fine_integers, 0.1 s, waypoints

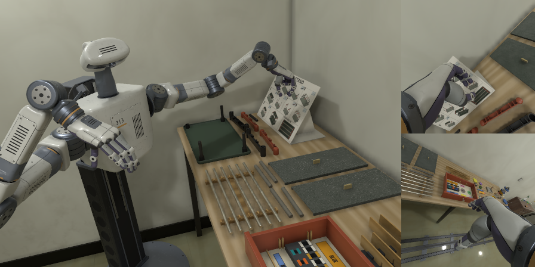R 411 -325 1184, 5 3 -100, 95 29 6, 96, tips 15 -12 123, 21 106 124, 4 106 125, -13 107 122, -28 104 102. L 518 594 1064, -5 3 -100, -82 -58 2, 23, tips 15 -28 124, 23 -66 125, 6 -65 125, -10 -40 66, -21 -39 59. Base. Camera 1016 -779 1572, -53 73 -42, 83 54 -11
41136,-32498,118361,18527,25058,917,9600,1495,-1204,12306,2111,10565,12424,395,10632,12532,-1254,10668,12163,-2815,10436,10223,51810,59352,106395,-27814,14439,972,2271,1493,-2796,12436,2345,-6594,12529,614,-6541,12488,-980,-3986,6585,-2138,-3878,5922,0,0,0

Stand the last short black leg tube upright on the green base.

41084,-32465,118383,18628,25000,941,9600,1492,-1200,12307,2113,10562,12425,393,10631,12533,-1256,10666,12164,-2816,10434,10224,45053,64560,103183,-28337,13014,1908,2274,1490,-2803,12436,2344,-6612,12533,617,-6557,12495,-982,-3988,6595,-2147,-3882,5941,2,-4,0
